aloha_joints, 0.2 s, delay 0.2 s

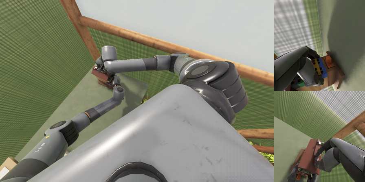R joints 34 44 -55 110 25 -65 49, 571 -76 191, 0 0 -100, 95 32 0, 5, tips 15 31 123, 25 62 125, 6 44 75, -13 40 67. L joints 41 9 -93 61 -36 -59 46, 562 -82 56, 77 44 -46, -51 86 -1, 50, tips 6 -11 122, 26 -77 125, 6 -80 124, -15 -79 121. Torso joints 795. Base. Camera 98 -34 727, 35 -24 -91, -57 -83 0
[0.710, 0.152, -1.618, 1.057, -0.636, -1.023, 0.798, 0.53, 0.006, -0.011, 0.122, 0.026, -0.077, 0.125, 0.006, -0.080, 0.124, -0.015, -0.079, 0.121, 0.596, 0.764, -0.952, 1.916, 0.445, -1.128, 0.858, 0.06, 0.015, 0.031, 0.123, 0.025, 0.062, 0.125, 0.006, 0.044, 0.075, -0.013, 0.040, 0.067, 0.795, 0.000, 0.000, 0.000]

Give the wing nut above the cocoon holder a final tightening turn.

[0.711, 0.144, -1.620, 1.038, -0.614, -1.006, 0.783, 0.37, 0.013, -0.051, 0.113, 0.024, -0.058, 0.121, 0.006, -0.069, 0.122, -0.014, -0.073, 0.120, 0.584, 0.600, -0.958, 1.859, 0.202, -1.454, 1.276, 0.00, 0.017, 0.042, 0.120, 0.024, 0.052, 0.122, 0.006, 0.044, 0.072, -0.013, 0.041, 0.064, 0.795, 0.000, 0.000, 0.000]
